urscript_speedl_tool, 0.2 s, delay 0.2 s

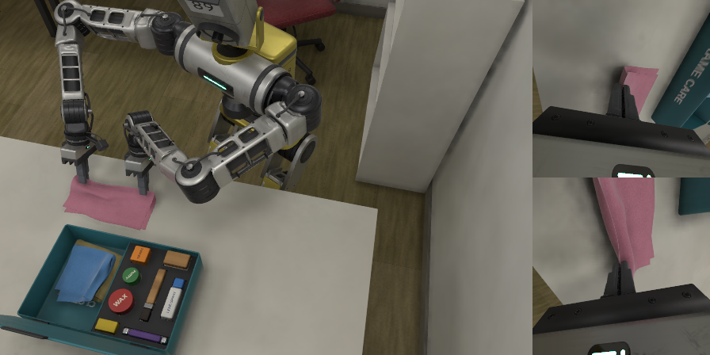R -535 1093 755, -9 91 -41, -19 -42 -89, 2. L -354 1094 715, -9 91 -41, -19 -42 -89, 2. Base. Camera 1132, 0 82 57, 100 0 0

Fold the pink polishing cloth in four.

speedl(in_tool([0.002, -0.054, -0.009, -0.14, -0.01, 0.00]), a=5) # right
rq_move(255) # right
speedl(in_tool([0.001, -0.052, -0.007, -0.12, -0.01, 0.00]), a=5) # left
rq_move(250) # left
set_base([0.000, 0.000, 0.00])
